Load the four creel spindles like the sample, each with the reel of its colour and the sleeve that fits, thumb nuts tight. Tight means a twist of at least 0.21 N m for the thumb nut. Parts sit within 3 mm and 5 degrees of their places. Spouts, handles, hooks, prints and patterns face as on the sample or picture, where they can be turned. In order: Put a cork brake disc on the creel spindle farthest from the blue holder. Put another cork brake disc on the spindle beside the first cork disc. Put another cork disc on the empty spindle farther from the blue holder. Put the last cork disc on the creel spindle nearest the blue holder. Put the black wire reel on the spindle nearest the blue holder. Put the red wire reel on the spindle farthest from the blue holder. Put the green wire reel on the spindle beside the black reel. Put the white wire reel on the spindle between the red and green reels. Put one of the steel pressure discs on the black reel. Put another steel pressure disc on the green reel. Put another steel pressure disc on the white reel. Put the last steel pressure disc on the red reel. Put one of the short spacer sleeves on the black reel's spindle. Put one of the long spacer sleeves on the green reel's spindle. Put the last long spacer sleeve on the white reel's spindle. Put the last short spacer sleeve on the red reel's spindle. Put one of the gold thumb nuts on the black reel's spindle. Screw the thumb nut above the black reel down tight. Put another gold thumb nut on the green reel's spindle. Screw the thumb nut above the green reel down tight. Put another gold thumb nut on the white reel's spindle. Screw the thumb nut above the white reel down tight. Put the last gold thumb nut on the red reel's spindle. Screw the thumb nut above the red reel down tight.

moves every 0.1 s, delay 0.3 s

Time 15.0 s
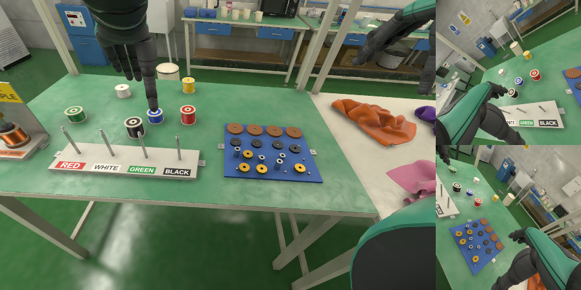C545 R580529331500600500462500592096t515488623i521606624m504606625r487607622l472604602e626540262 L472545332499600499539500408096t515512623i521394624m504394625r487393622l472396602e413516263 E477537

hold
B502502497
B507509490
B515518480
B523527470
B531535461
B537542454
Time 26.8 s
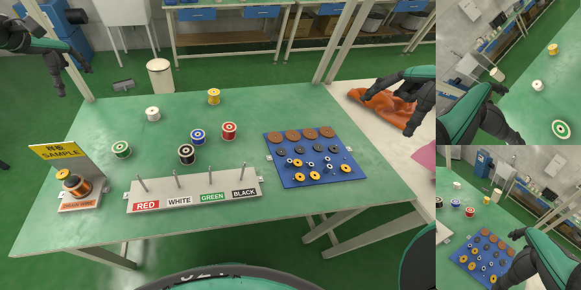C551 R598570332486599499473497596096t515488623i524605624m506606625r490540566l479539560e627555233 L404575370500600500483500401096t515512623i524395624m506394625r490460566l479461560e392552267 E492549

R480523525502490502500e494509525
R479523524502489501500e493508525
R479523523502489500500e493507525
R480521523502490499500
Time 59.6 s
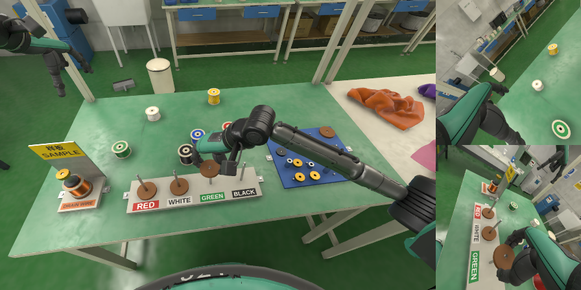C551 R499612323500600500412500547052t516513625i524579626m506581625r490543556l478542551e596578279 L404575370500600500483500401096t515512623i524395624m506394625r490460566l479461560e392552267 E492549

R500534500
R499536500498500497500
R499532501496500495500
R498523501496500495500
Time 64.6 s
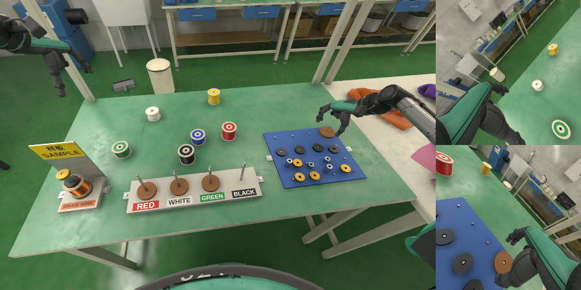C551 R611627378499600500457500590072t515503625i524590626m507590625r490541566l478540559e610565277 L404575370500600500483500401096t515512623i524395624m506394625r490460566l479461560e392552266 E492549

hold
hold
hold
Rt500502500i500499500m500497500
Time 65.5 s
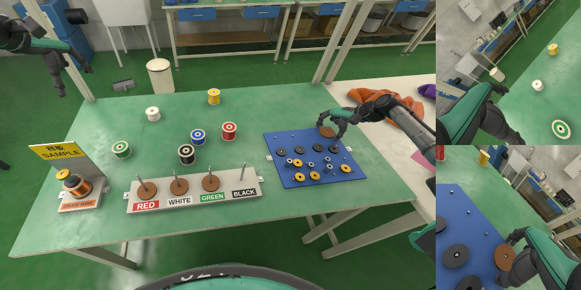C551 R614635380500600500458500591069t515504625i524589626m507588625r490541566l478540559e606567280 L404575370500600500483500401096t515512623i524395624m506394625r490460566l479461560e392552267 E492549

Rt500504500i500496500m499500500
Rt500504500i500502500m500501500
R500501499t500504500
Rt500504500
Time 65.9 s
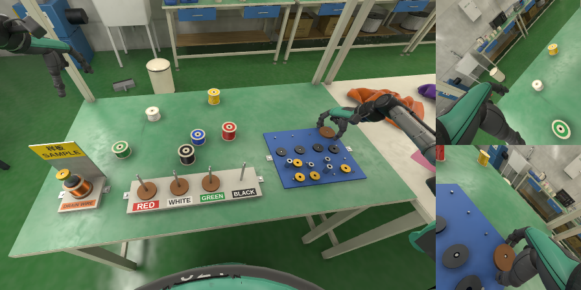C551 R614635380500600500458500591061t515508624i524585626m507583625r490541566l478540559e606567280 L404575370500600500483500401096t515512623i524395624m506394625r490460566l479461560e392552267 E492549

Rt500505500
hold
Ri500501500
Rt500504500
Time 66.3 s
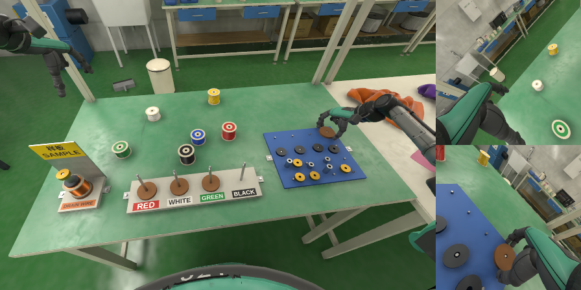C551 R614635380500600500458500591059t515512624i524587626m506584625r490541566l478540559e606567281 L404575370500600500483500401096t515512623i524395624m506394625r490460566l479461560e392552267 E492549

Rt500504500
Rt500504500i500501500
hold
Rt500504500
Ri500501500
Rt500500499
Rt500506500i500498500m500497500r500500499l501500499
Rt501511499i499495500m500494499r500500497l501500498
R499499500t501515498i499493500m500493499
R499491500500499500500r500500497l501500497
R496481499500498500500t501514498i500495500m500491499r500500497
R485472493500495501500l500500498
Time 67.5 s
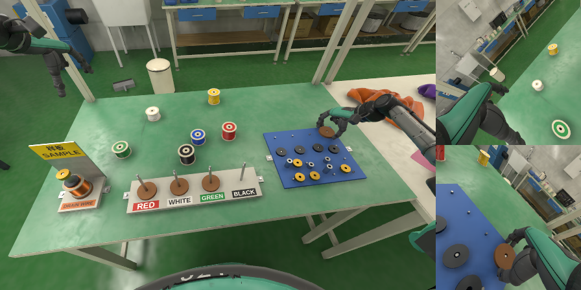C551 R614635380500600500458500591056t515515625i524587626m506584625r490541565l479540558e606567281 L404575370500600500483500401096t515512623i524395624m506394625r490460566l479461560e392552267 E492549

R472470483500493500500r499500497l500500498e525489476
R460472476500490500500t500514498l500500498
R454477471500488501500r500500497l500501498
R450480470500486501500
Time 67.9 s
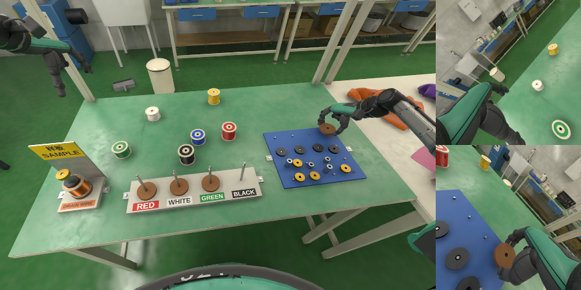C551 R612629378500600500456500590052t515517624i523584626m506583625r491541561l479540555e609565277 L404575369500600500483500401096t515512623i524395624m506394625r490460566l479461560e392552266 E492549

R449483469499485501500r500501498l500501498
R448484469499484501500
R449484469499484501500
R449485470500483501500r500501499l500501499
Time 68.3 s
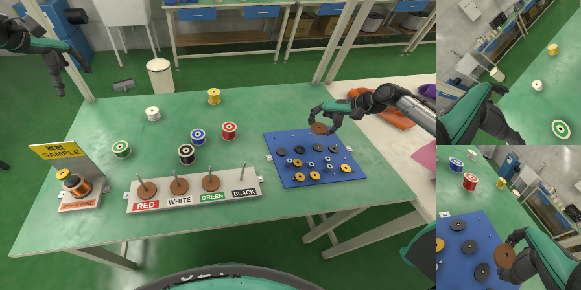C551 R595619368501600501442500582052t515517624i524584626m506583625r490540558l479540553e618560267 L404575370500600500483500401096t515512623i524395624m506394625r490460566l479461560e392552267 E492549

R449486470500483501500
R448486469499483501500
R449486470499484500500r499501499
R448487470500484500500
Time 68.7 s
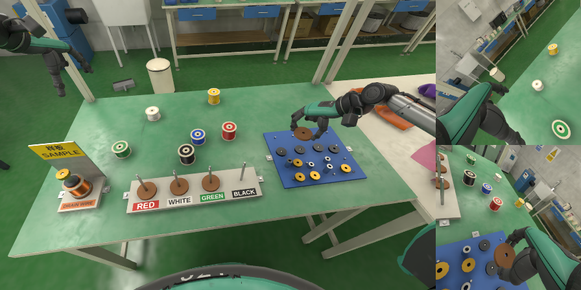C551 R575613356501600501426500567052t515517624i524584626m506583625r490541557l478541552e622557263 L404575370500600500483500401096t515512623i524395624m506394625r490460566l479461560e392552267 E492549

R448488469500484501500
R448489469500485501500
R449490470499487501500
R452494471499488500500
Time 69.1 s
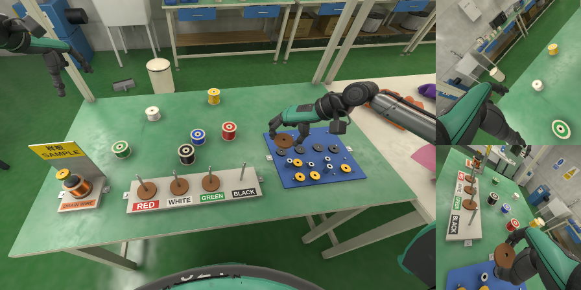C551 R551607343501600501411500546052t515517624i524584626m506583625r490543556l478542551e620559265 L404575369500600500483500401096t515512623i524395624m506394625r490460566l479461560e392552267 E492549

R456497474500490500500e486513513
R467504480500493500500
R478509487500495501500
R490508493
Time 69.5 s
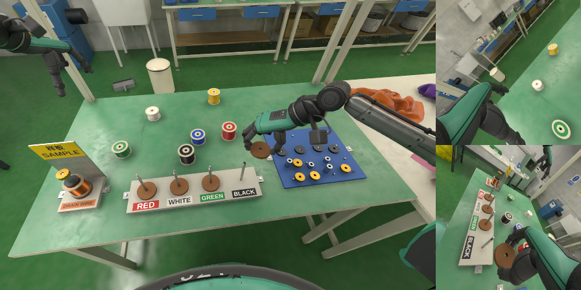C551 R534604332500600500405500531052t515517624i524584626m506583625r489543556l478542551e616564268 L404575370500600500483500401096t515512623i524395624m506394625r490460566l479461560e392552267 E492549

Rt499513498m500490498
R500500500
hold
hold
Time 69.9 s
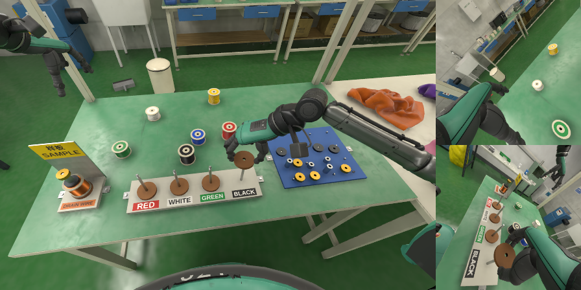C551 R523606326500600500403500523052t515517624i524584626m506583625r489543556l478542551e612567271 L404575369500600500483500401096t515512623i524395624m506394625r490460566l479461560e392552267 E492549

R502502499
R504503498
R503504499
R501504501
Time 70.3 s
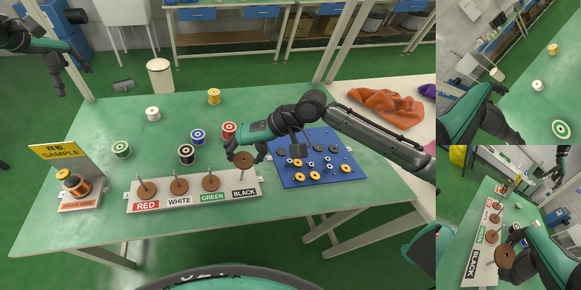C551 R523606326500600500403500524052t515517624i524584626m506583625r489543556l478542551e612568271 L404575369500600500483500401096t515512623i524395624m506394625r490460566l479461560e392552267 E492549

R500506501500503500500
R500507500500506500500
R500507499500512500500
R500506499500517500500
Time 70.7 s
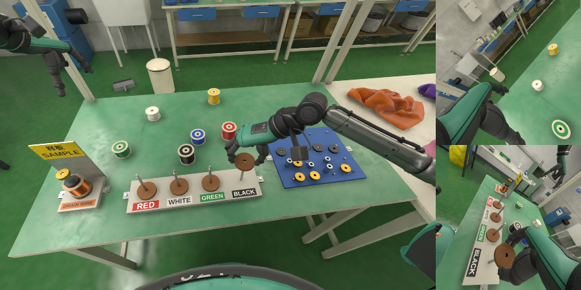C551 R524608326500600500403500524052t515517624i524584626m506583625r489543556l478542551e613567270 L404575370500600500483500401096t515512623i524395624m506394625r490460566l479461560e392552267 E492549

R500506499500520500500
R500507499500520500500
R499511499500517500500
R499517500500514499500
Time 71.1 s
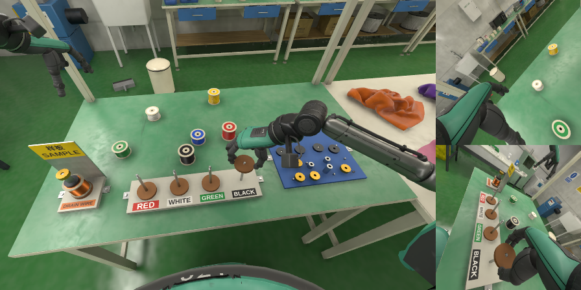C551 R524611326500600500409500541052t515517624i524584626m507583625r489543556l478542551e614568268 L404575369500600500483500401096t515512623i524395624m506394625r490460566l479461560e392552266 E492549

R500527499500508499500
R500535500
R499536500498500497500
R498531500496500495500
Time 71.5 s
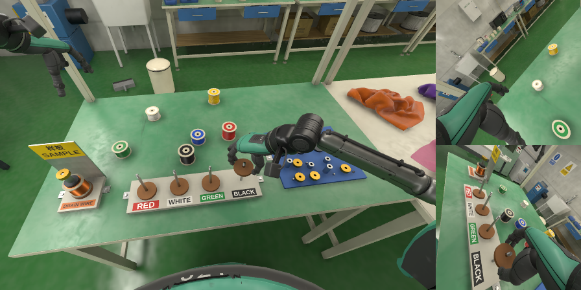C551 R524617326500600500420500560052t515516624i524584626m507583625r489543556l478542551e614570265 L404575370500600500483500401096t515512623i524395624m506394625r490460566l479461560e392552267 E492549

R499522501497500495500
R499515501498500497500
R500508500
hold
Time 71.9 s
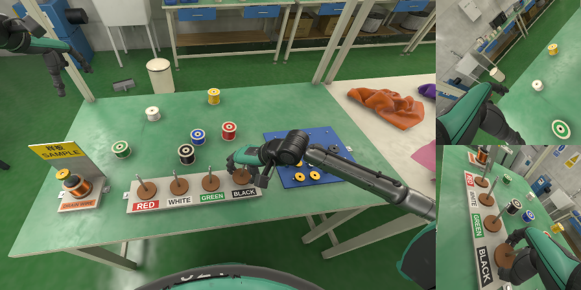C551 R524630326505600496421506561052t514516624i524584626m507583625r489543556l478542551e610575264 L404575369500600500483500401096t515512623i524395624m506394625r490460566l479461560e392552267 E492549

Rt501515498m500492499
hold
hold
Rt501507499i500498500m500496499
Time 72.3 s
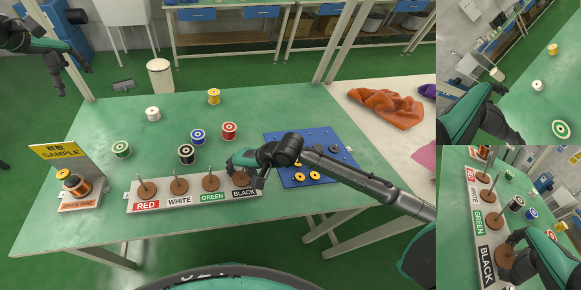C551 R524633326506600496421508561052t514516624i524583626m507583625r489543556l478542551e608577265 L404575370500600500483500401096t515512623i524395624m506394625r490460566l479461560e392552267 E492549

Rt500499500i500499500m500499500
Ri500501500m500501500
Rt500499500i500502500m500502500
Rt500499500i500503500m500503500
Rt500498500i500504500m500503500
Rt500489500i500511500m500509500r500500503l501498502
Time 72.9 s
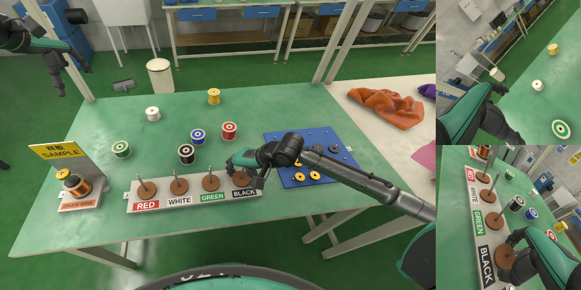C551 R524633326506600496421508561054t514514624i524583626m507583625r489543556l478542551e609577265 L404575370500600500483500401096t515512623i524395624m506394625r490460566l479461560e392552267 E492549

Ri500513499m500511500r500499504l500499502
Ri500513499m500511500r500498507l501498506
Rt501497500m500508500l500500504
R501491500501500501500i500498500r500501504l500499502
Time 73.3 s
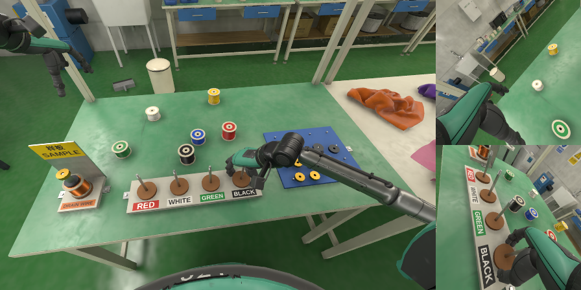C551 R524633326506600496421507561061t514511624i524587626m507587625r489543556l478542551e609577265 L404575370500600500483500401096t515512623i524395624m506394625r490460566l479461560e392552267 E492549

R501473500503500505500i500493500r500500502l500500502
R498455501504500506500m500498500r500500502
R494448502i500496500m500494500
R484452507501499501500m500494500l501500502
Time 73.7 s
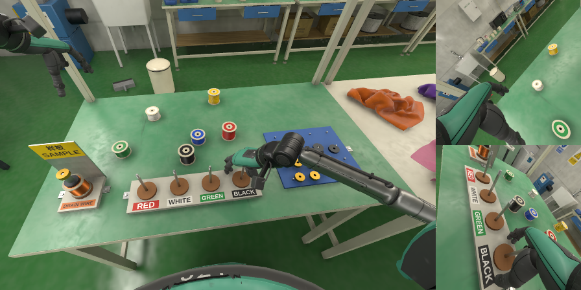C551 R524632326506600496421507561080t515502624i524598625m507597625r490541563l478540556e609577264 L404575370500600500483500401096t515512623i524395624m506394625r490460566l479461560e392552267 E492549

R471462514m500496500r500499501
R460476520
R454488523
R451498525500499500500
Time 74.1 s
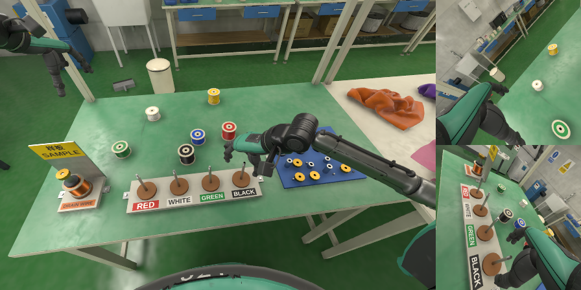C551 R521613327500600500421500561075t515502624i524592625m506593625r490541565l478540558e611573267 L403575370500600500483500401096t515512623i524395624m506394625r490460566l479461560e392552267 E492549

R450504524
R451509524
R452513524
R456518522
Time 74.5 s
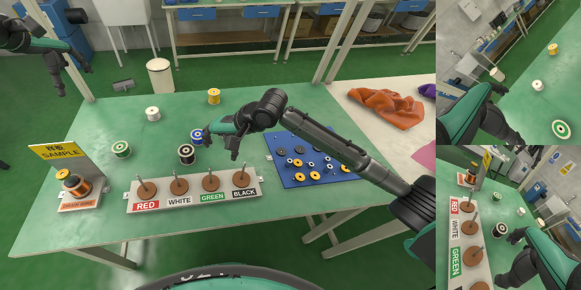C551 R501607337500600499420501560074t515502624i524591625m506592625r490540566l479540559e589580283 L404575369500600500483500401096t515512623i524395624m506394625r490460566l479461560e392552266 E492549

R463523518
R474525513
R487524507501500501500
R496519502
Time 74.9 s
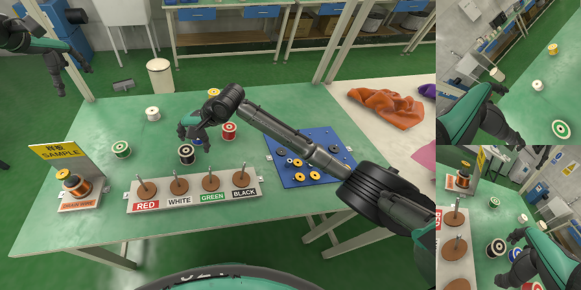C551 R485612345501600499420501560074t515502624i524591625m506592625r490540566l479540559e575581289 L404575369500600500483500401096t515512623i524395624m506394625r490460566l479461560e392552266 E492549

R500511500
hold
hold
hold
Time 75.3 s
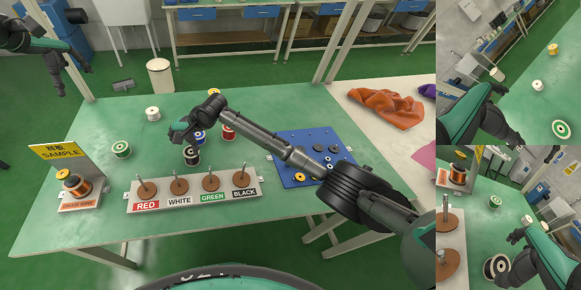C551 R477621349500600499420501560074t515502624i524591625m506592625r490540566l479540559e567583290 L404575369500600500483500401096t515512623i524395624m506394625r490460566l479461560e392552266 E492549

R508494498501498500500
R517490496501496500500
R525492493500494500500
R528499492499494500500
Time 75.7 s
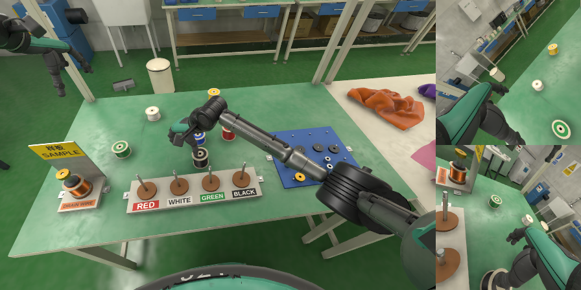C551 R478621349500600500419500559074t515502624i524591625m506592625r490540566l479540559e568583289 L404575369500600500483500401096t515512623i524395624m506394625r490460566l479461560e392552266 E492549

R523505493499495500500
R515508496500496500500
R506507498
R502503500
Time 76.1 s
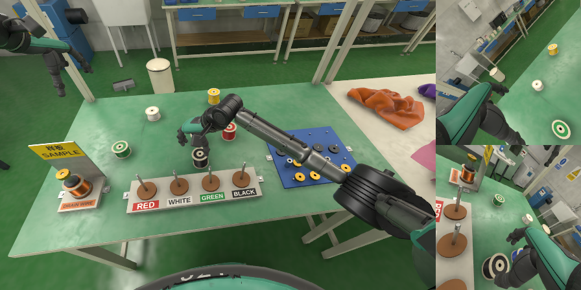C551 R487620346500600500415500553074t515502624i524591625m506592625r490540566l479540559e576582288 L404575370500600500483500401096t515512623i524395624m506394625r490460566l479461560e392552267 E492549

R500500500
hold
hold
R500508500
R500516499
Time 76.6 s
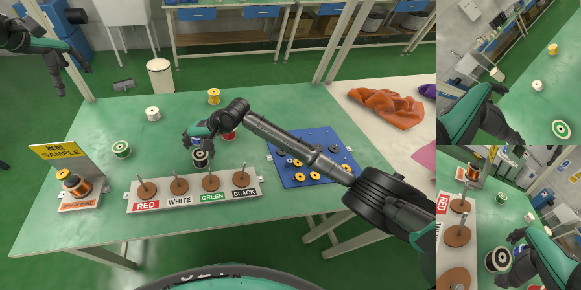C551 R490622346500600500414500551074t515502624i524591625m506592625r490540566l479540559e579583286 L404575369500600500483500401096t515512623i524395624m506394625r490460566l479461560e392552266 E492549

R500519499
R500515500
R500511500
R500508500
R500504500
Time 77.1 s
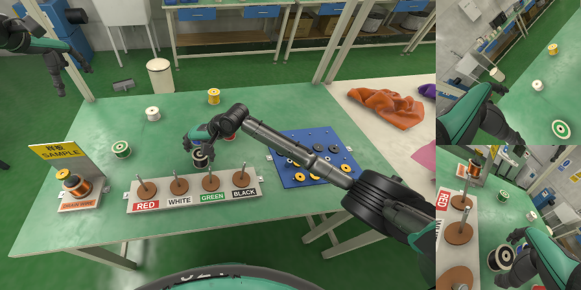C551 R490627346500600500414500551074t515502624i524591625m506592625r490540566l479540559e579584284 L404575369500600500483500401096t515512623i524395624m506394625r490460566l479461560e392552266 E492549

hold
hold
hold
Rt500505500i500494500m500495500
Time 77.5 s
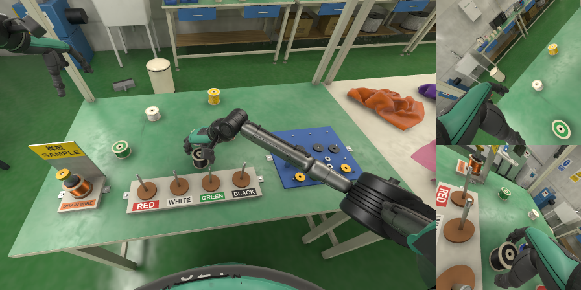C551 R490630346500600500414500551074t515502624i524591625m506592625r490540566l479540559e578584284 L404575369500600500483500401096t515512623i524395624m506394625r490460566l479461560e392552267 E492549

hold
Ri500494500m500495500
Rt500504500i500494500m500495500
Rt500504500i500494500m500495500
Rt500504500i500495500m500495500
Rt500504500i500495500m500495500
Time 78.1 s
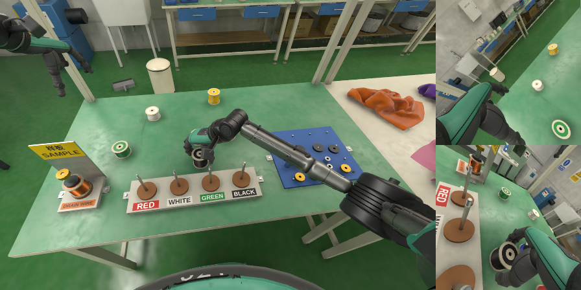C551 R490630346500600500414500551065t515507624i524586625m506587625r490540566l479540559e578585284 L404575369500600500483500401096t515512623i524395624m506394625r490460566l479461560e392552266 E492549

Rt500504500i500495500m500495500
Rt500504500i500495500m500495500
Rt500504500i500500501m500495500
Rt500504500i500501500m500495500
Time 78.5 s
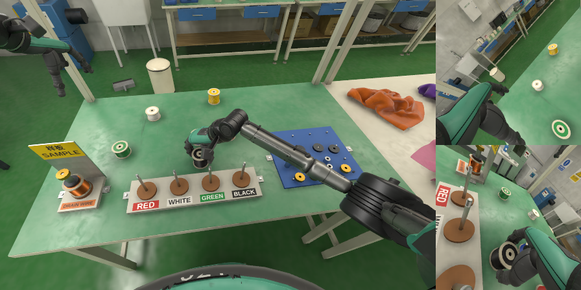C551 R490630346500600500414500551054t515511624i524579625m506581625r490540566l479540559e578585284 L404575369500600500483500401096t515512623i524395624m506394625r490460566l479461560e392552266 E492549

Rt500504500m500495500
Rt500503500i500497500m500499500
Rt500509499i500494500m500496499r500501498l500500498
Rt501516498i499491499m500493498r500500497
Rt501517497i499492498m500492497l501500497
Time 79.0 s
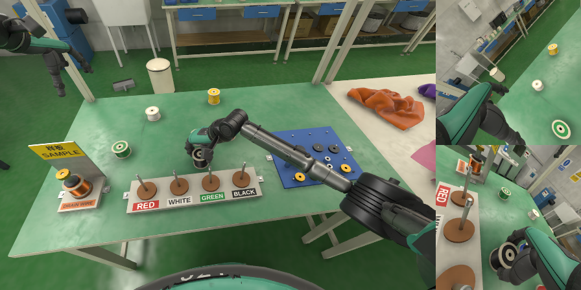C551 R490630346500600500414500551045t515515625i524576625m506576626r490540566l479540559e578585284 L404575369500600500483500401096t515512623i524395624m506394625r490460566l479461560e392552267 E492549

R500495499t501519496i499490498m500490497r500500497
R500487500r500500497l501501498
R502474499500498500500t501518497l500500498
R505461497500496500500r500500497l500500498
R514454493500494500500
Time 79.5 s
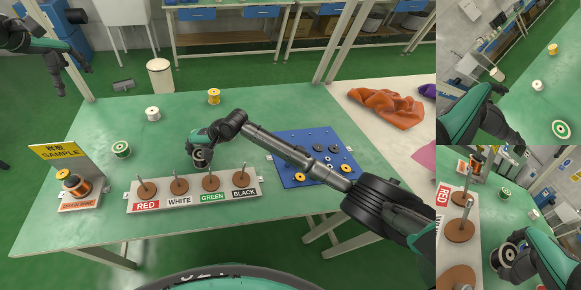C551 R490630345500600500414500551043t515517624i524575625m507575625r490540562l479540556e578584284 L404575369500600500483500401096t515512623i524395624m506394625r490460566l479461560e392552266 E492549

R523455487500492500500r500501497l500501498
R533460482500491500500e534483497
R538466478499490500500e538482492
R541470477499490500500r500501498l500501498
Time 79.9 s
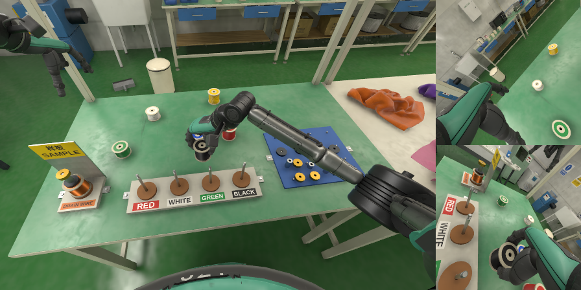C551 R493615344500600501411500546043t515517624i524574625m507574625r490540560l479540554e582581286 L404575369500600500483500401096t515512623i524395624m506394625r490460566l479461560e392552266 E492549

R543474476499490500500
R542479476499491500500
R539486478499493500500
R530495483499495500500m499491498r500502499
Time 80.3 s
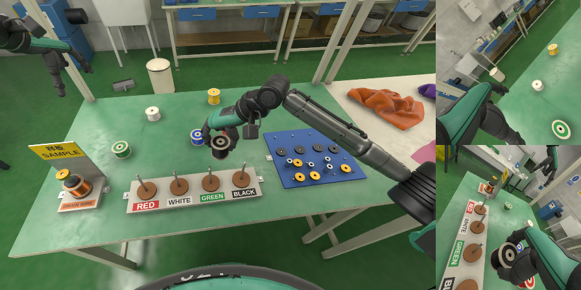C551 R508602335500600501406500534043t515517624i524574625m507574625r490541557l478541552e596574283 L404575370500600500483500401096t515512623i524395624m506394625r490460566l479461560e392552266 E492549

R520505489499496500500
R511509494
hold
R501501499
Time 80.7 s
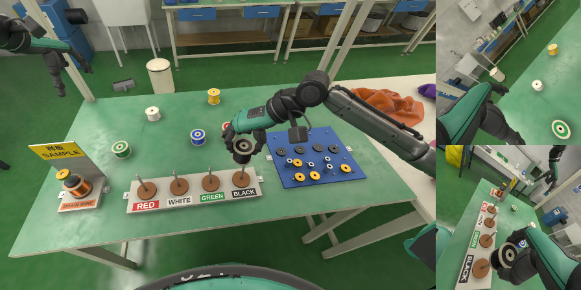C551 R522597327500600501403500525043t515517624i524574625m506574625r490542556l478542551e610567275 L404575370500600500483500401096t515512623i524395624m506394625r490460566l479461560e392552267 E492549

hold
hold
R499502500
R498504500
R498505500
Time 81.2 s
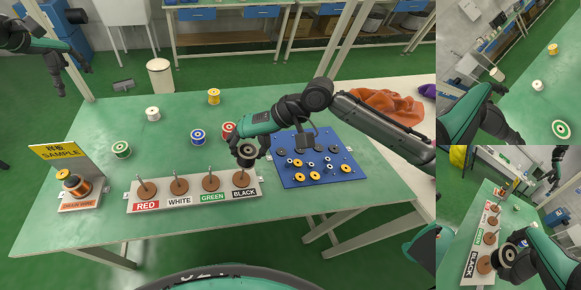C551 R524600326500600500403500524042t515517624i524574625m506574625r490543556l478542551e612566272 L404575369500600500483500401096t515512623i524395624m506394625r490460566l479461560e392552266 E492549

R499504501
R500505501501503500500
R500506500501506500500
R500506499500512500500
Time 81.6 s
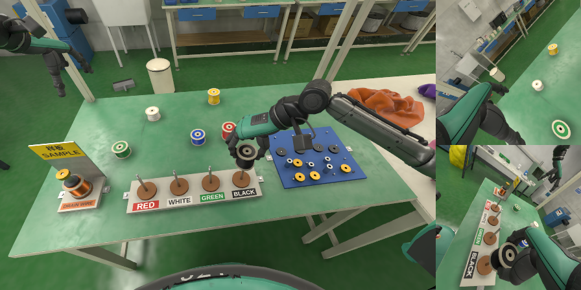C551 R523602326500600500403500524042t515517624i524574625m506574625r490543556l478542551e612567272 L404575369500600500483500401096t515512623i524395624m506394625r490460566l479461560e392552266 E492549

R500506499500517500500
R500505500500520500500
R500506500500519500500
R500512500500517500500
